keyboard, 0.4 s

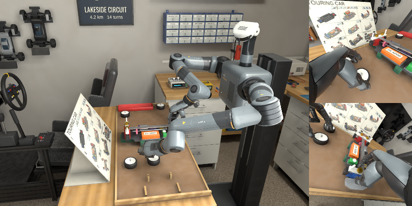R 122 622 1106, 0 100 0, -99 0 16, 17, tips 17 25 123, 26 72 126, 6 44 75, -13 40 66. L -2 666 903, 7 82 57, 99 0 -12, 78, tips 17 1 123, 28 -94 125, 6 -94 125, -13 -40 66. Base. Camera 737, 0 41 91, 100 -1 0

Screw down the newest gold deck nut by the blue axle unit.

R> a1 w6 x3 index 0 -4 -1
